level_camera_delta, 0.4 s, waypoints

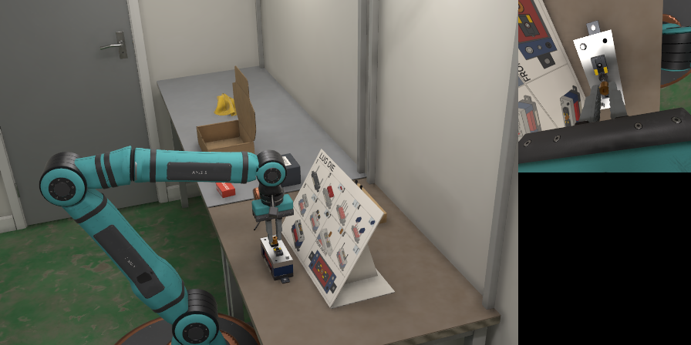R -21 1008 1550, 0 100 1, -97 0 -25, 15. Base. Camera 1108, -3 46 89, 100 6 0

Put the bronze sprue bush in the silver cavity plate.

R502506493499499500485 B500500500
